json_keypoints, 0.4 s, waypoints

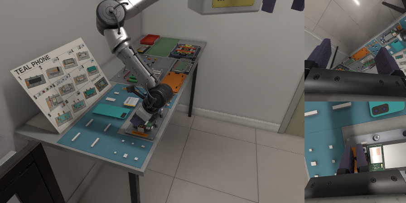R 337 -503 863, -32 -49 -81, -83 56 -1, 9. L 444 -66 1290, 0 0 -100, 0 -100 0, 94. Base. Camera 1007 -599 1413, -80 20 -56, 24 97 0
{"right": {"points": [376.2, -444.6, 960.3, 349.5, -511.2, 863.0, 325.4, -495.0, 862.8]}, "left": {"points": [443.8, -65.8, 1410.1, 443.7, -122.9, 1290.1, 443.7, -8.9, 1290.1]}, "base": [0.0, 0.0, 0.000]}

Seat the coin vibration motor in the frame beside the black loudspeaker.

{"right": {"points": [285.6, -398.2, 960.2, 258.1, -463.6, 862.4, 235.6, -448.4, 862.3]}, "left": {"points": [443.8, -65.8, 1410.2, 443.7, -122.8, 1290.3, 443.8, -8.8, 1290.2]}}
